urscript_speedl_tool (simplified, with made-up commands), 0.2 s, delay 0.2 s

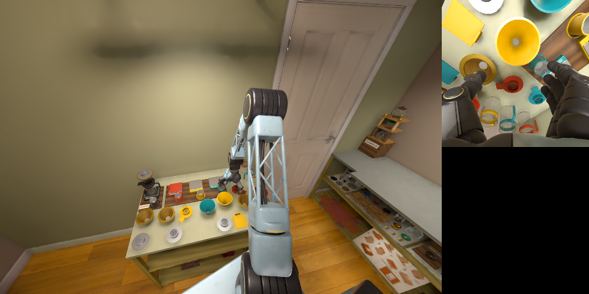R 72 848 701, -6 100 4, -79 -7 60, 121, tips 0 -73 176, 30 72 179, 0 71 179, -30 72 178. Base. Camera 1000, 0 58 82, 100 0 0

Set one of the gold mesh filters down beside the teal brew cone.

speedl(in_tool([-0.068, -0.187, 0.056, 0.07, -0.02, 0.41]), a=5)
rq_move(50)
set_thumb([0.000, 0.000, 0.000])
set_index([0.000, 0.000, 0.000])
set_middle([0.000, 0.000, 0.000])
set_ring([0.000, 0.000, 0.000])
set_base([0.000, 0.000, 0.00])
